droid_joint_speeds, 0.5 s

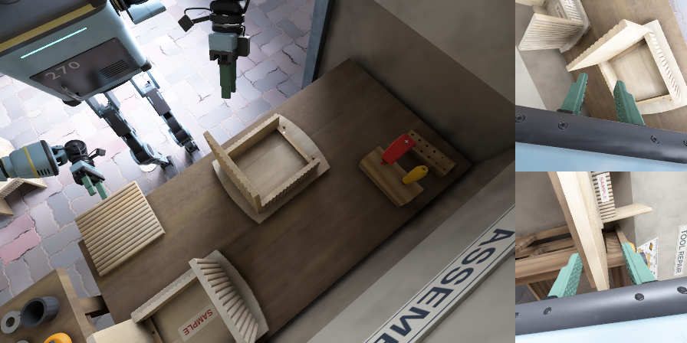R joints 55 50 -110 114 -73 -89 30, 367 -215 24, 100 10 1, -1 0 100, 56. L joints 135 72 -89 113 103 -71 -88, 505 307 382, 45 -37 -81, -62 52 -59, 37. Torso joints 434. Base. Camera 881 197 880, -32 12 -94, 51 86 -6

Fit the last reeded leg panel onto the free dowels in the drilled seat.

[0.09, -0.11, 0.13, -0.20, 0.15, 0.19, 0.06, 0.49, 0.00, 0.00, 0.00, 0.00, 0.00, 0.00, 0.00, 0.66, 0.000, 0.000, 0.000, 0.000]
